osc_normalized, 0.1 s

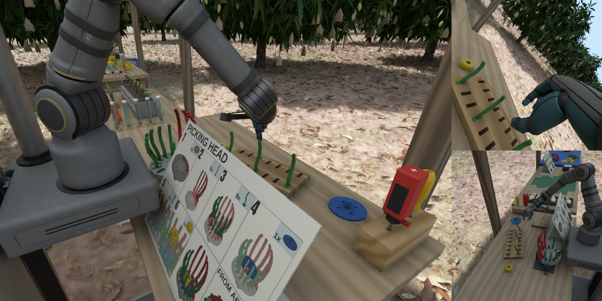R 489 -56 204, 24 23 -94, 70 64 33, 15, tips 13 20 104, 12 59 106, 6 36 62. Base. Camera 89 -560 479, 44 77 -46, 87 -49 0

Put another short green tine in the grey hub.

[0.107, -0.059, -0.043, 0.010, 0.006, -0.141, 0.64, 0.000, 0.000, 0.000, 0.000, 0.000, 0.000, 0.000, 0.000, 0.000, 0.000, 0.000, 0.000]
